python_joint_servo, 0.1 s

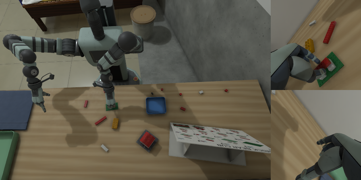R joints 162 63 53 123 76 -7 -33, 440 -299 162, 5 0 -100, 100 0 5, 61, tips 13 -11 103, 13 89 104, 5 37 62, -9 33 55. L joints 147 -1 55 131 56 6 40, 417 45 30, 5 1 -100, -99 -13 -5, 7, tips 12 -26 104, 13 -54 105, 5 -37 55, -8 -35 50. Torso joints 535. Base. Camera 786 239 1037, -42 -3 -91, 2 100 -4
right.servo_j([2.825, 1.096, 0.926, 2.153, 1.325, -0.131, -0.582])
right.gripper.move(0.061)
right.move_thumb(0.013, -0.011, 0.103)
right.move_index(0.013, 0.089, 0.104)
right.move_middle(0.005, 0.037, 0.062)
right.move_ring(-0.009, 0.033, 0.055)
left.servo_j([2.562, -0.014, 0.955, 2.290, 0.977, 0.104, 0.699])
left.gripper.move(0.007)
left.move_thumb(0.012, -0.026, 0.104)
left.move_index(0.013, -0.054, 0.105)
left.move_middle(0.005, -0.037, 0.055)
left.move_ring(-0.008, -0.035, 0.050)
torso.move(0.535)
base.move(0.000, 0.000, 0.000)

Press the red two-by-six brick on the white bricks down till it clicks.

right.servo_j([2.824, 1.093, 0.927, 2.152, 1.324, -0.130, -0.581])
right.move_thumb(0.013, -0.010, 0.103)
right.move_index(0.014, 0.089, 0.104)
left.servo_j([2.555, 0.075, 0.937, 2.255, 0.931, 0.066, 0.593])
left.gripper.move(0.015)
left.move_thumb(0.012, -0.019, 0.104)
left.move_index(0.013, -0.061, 0.105)
left.move_middle(0.005, -0.037, 0.057)
left.move_ring(-0.008, -0.035, 0.052)
